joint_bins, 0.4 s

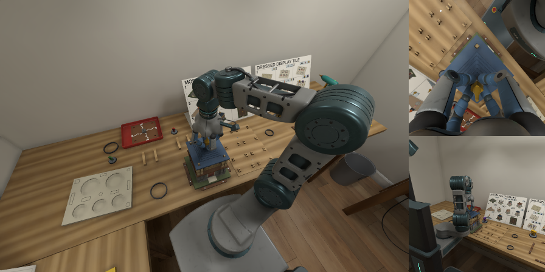R joints 82 -103 -8 115 0 72 -62, 348 -62 199, 0 0 -100, 12 99 0, 16, tips 0 -16 157, 17 0 157, 0 19 157, -18 0 157. Torso joints 536. Base. Camera 8 127 704, 57 -30 -76, -46 -89 0

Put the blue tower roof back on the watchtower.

128 128 128 128 128 128 128 57 128 107 134 154 128 138 128 154 137 103 128 137 128 128 128 128
